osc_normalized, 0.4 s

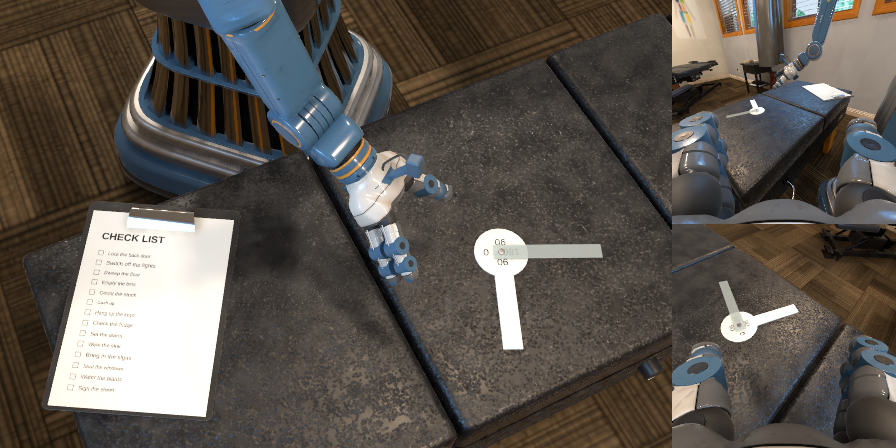R 455 -467 134, 78 -15 -61, -12 -99 8, 115, tips 0 -72 116, 15 70 117, -15 70 117. L 446 55 222, -5 -100 -7, -100 4 3, 115, tips 0 72 116, 15 -71 117, -15 -71 117. Camera 511 -1006 1108, -14 46 -88, 94 33 2

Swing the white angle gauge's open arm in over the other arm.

[0.499, -0.069, -0.288, -0.043, 0.272, -0.115, -1.00, 0.000, 0.000, 0.000, 0.000, 0.000, 0.000, 0.000, 0.000, 0.000, 0.000, 0.000, 0.000, 0.000, 0.000, 0.000, -1.00, 0.000, 0.000, 0.000, 0.000, 0.000, 0.000, 0.000, 0.000, 0.000]
